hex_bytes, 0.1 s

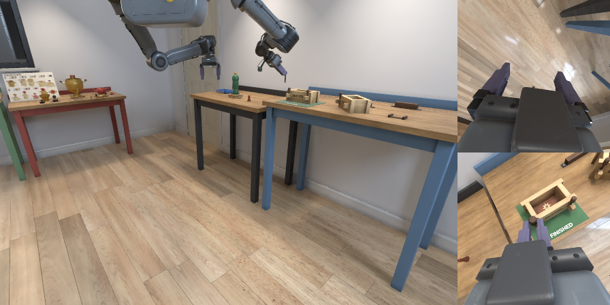R 340 107 1588, 71 66 24, 31 2 -95, 16. L -117 134 1602, 0 100 0, 97 0 -22, 94. Base. Camera 1148, 0 37 93, 100 1 0

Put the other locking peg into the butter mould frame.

800800800800800800FFF8008008008008008000007DF74D75A
